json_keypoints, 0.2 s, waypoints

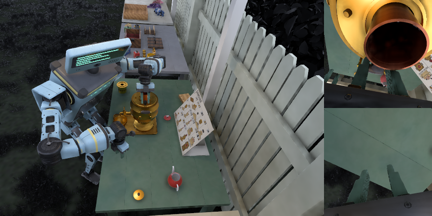R 469 -202 152, 0 0 -100, 97 -22 0, 34. L 418 138 291, 22 -27 -94, 77 64 -1, 30. Base. Camera 942 -732 1155, -31 68 -67, 87 49 9
{"right": {"points": [469.4, -201.8, 272.2, 443.1, -196.3, 152.2, 495.8, -208.4, 152.2]}, "left": {"points": [391.9, 169.8, 403.5, 436.8, 153.9, 290.6, 398.6, 122.0, 290.8]}, "base": [0.0, 0.0, 0.000]}

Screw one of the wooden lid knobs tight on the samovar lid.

{"left": {"points": [394.2, 167.0, 404.9, 439.9, 156.4, 290.7, 395.6, 119.3, 291.0]}, "base": [0.0, 0.1, 0.000]}
